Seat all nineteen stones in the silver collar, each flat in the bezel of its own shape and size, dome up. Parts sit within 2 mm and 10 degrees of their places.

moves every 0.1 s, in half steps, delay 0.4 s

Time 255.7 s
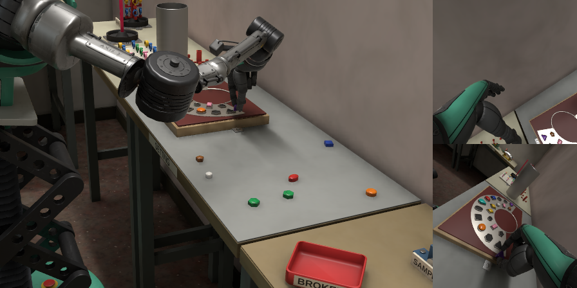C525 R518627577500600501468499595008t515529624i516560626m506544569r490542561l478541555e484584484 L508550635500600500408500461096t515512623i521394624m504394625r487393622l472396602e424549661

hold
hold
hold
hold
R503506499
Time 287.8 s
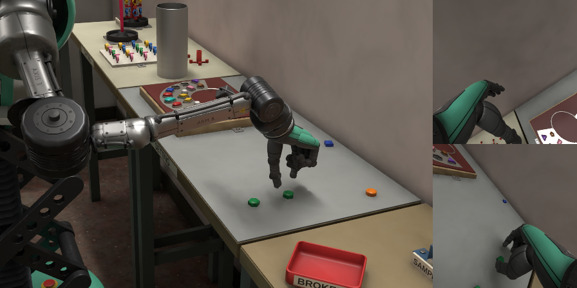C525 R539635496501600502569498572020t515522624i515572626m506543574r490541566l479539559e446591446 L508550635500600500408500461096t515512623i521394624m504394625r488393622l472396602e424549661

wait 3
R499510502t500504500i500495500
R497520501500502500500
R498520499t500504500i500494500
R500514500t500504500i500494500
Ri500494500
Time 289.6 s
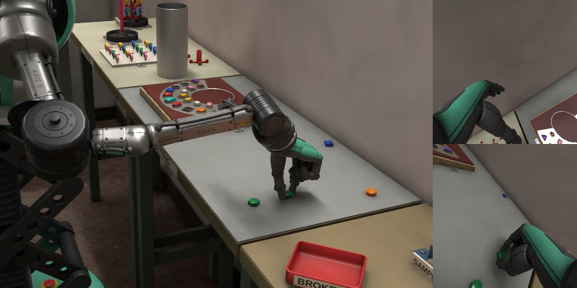C525 R540640494501600501570499571008t515529625i516559626m506544574r491541566l479539559e446593447 L508550635500600500408500461096t515512623i521394624m504394625r487393622l472396602e424549661

R460488602502490501500
R460490600502490501500
R459492600502488501500
R459492600500488500500
R458494602500488500500
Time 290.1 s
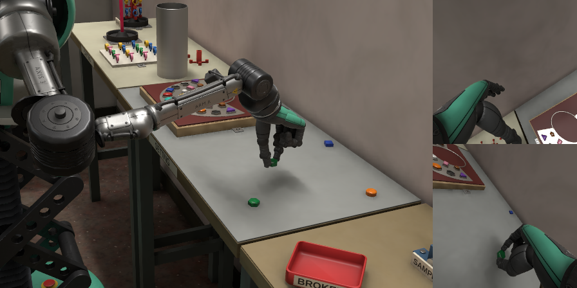C525 R533630512501600501565499576008t515529625i516559625m506544569r490541561l478540556e448591447 L508550635500600500408500461096t515512623i521394624m504394625r488393622l472396602e424549661

R460494602500488500500
R460496602502488501500
R460498600502490501500
R460498600502490501500
R460498600501488498500
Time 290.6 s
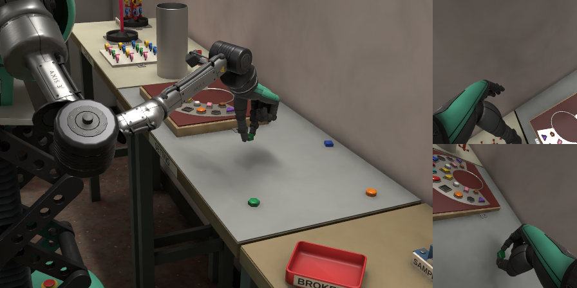C525 R522628538501600501557499582008t515529625i516559625m506544569r490541561l478540556e455596455 L508550635500600500408500461096t515512623i521394624m504394625r487393622l472396602e424549661

R461498599501488498500
R462500592500490500500
R471502574502492501500
R479506552502494501500
R490506526
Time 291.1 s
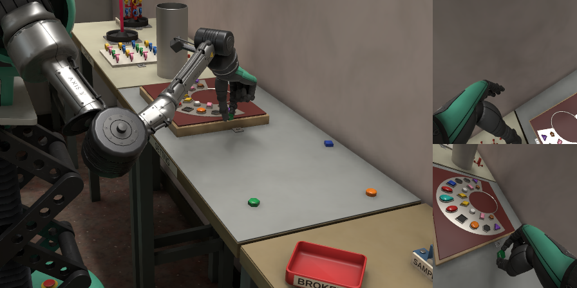C525 R513627561500600501549499587008t515529625i516559625m506544569r490541561l478540556e463604471 L508550635500600500408500461096t515512623i521394624m504394625r487393622l472396602e424549661

hold
R498498499
hold
hold
hold
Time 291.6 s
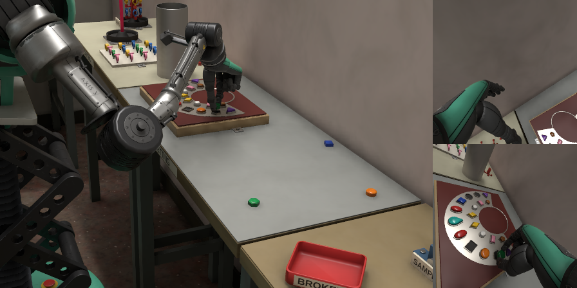C525 R506628580500600501542499591008t515529625i516559625m506544569r490541561l478540556e467608484 L508550635500600500408500461096t515512623i521394624m504394625r488393622l472396602e424549661

hold
R501506503497498501500
R501512503497496503500
R501516503497496503500
R500516500
R500510500t501505498m500500499r500501499l500500499
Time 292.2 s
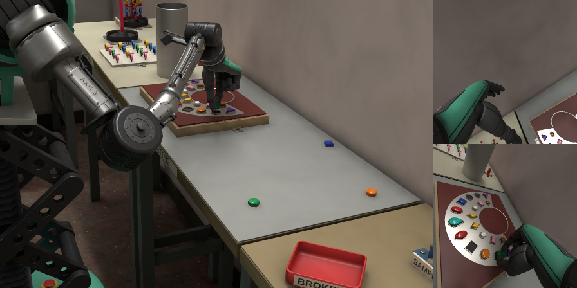C525 R505628581500600502542498591008t515529625i516559625m506544569r490541561l478540556e467608484 L508550635500600500408500461096t515512623i521394624m504394625r487393622l472396602e424549661

hold
hold
hold
R500500500t500503499i500498499
Rt500501500i500499500
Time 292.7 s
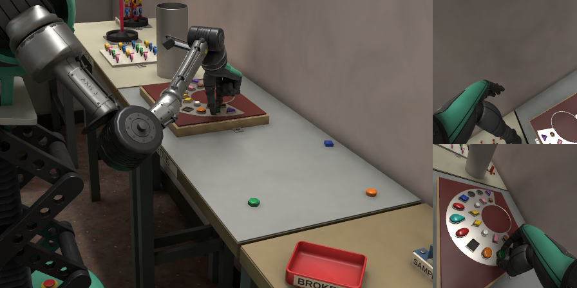C525 R506631581499600500540501592008t515529624i516560625m506544569r490541561l478540555e467609485 L508550635500600500408500461096t515512623i521394624m504394625r488393622l472396602e424549661

Rt500499500i500501500
Rt500499500i500501500
Rt500498500i500502500
R499494497t500497500i499503500
R501478492500502500500t500494500i499507500m500500501r500500501l500500501
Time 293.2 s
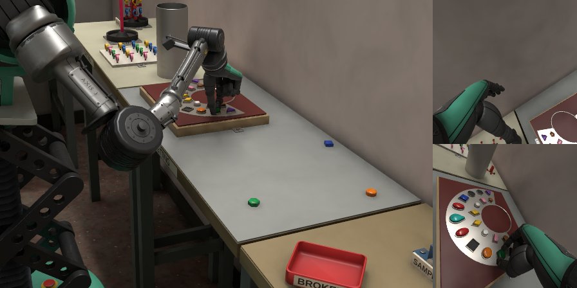C525 R506632581499600500540501592008t515529624i516560625m506544568r490541561l478540555e467609485 L508550635500600500408500461096t515512623i521394624m504394625r488393622l472396602e424549661

R504462480500504500500i500509500m500500502r500500502l500500502
R508460447500510500500t500498501i500507500m500499504
R514468415500514500500r500500502
R518482393501518498500m500500502r500500502l501500502
R519494387501520498500m500500502r500500502
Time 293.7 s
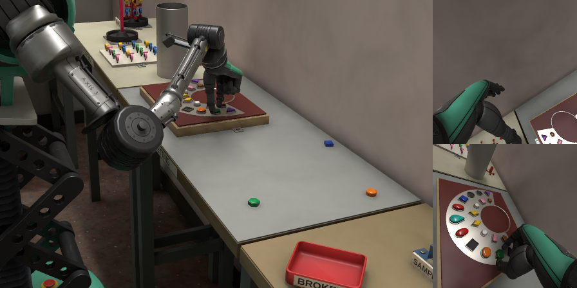C525 R506630580499600500541501591014t515525624i515564626m506544569r490541561l478540555e467608484 L508550635500600500408500461096t515512623i521394624m504394625r487393622l472396602e424549661

R519502387500520500500r500500502e452470410
R520506390500520500500l500500501
R520508390500520500500r500499501l500499501
R520510390498520499500r500499501
R520512390498518499500e441458438
